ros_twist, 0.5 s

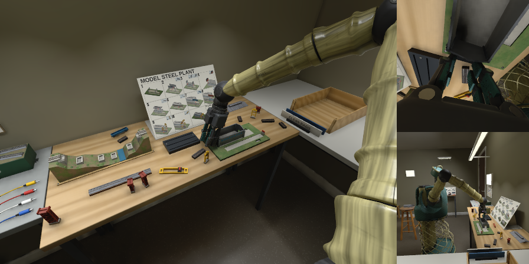R 693 -309 45, -4 30 -95, -99 -12 0, 34. Base. Head -22 38. Camera 131 -33 573, 73 -30 -61, -38 -93 0

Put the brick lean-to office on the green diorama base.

twist: {linear: {x: 0.003, y: -0.002, z: -0.006}, angular: {x: 0.00, y: -0.01, z: 0.06}}
gripper: {position: 0.027}
cmd_vel: {linear: {x: 0.000, y: 0.000}, angular: {z: 0.000}}
head: {pan: 0.00, tilt: 0.00}
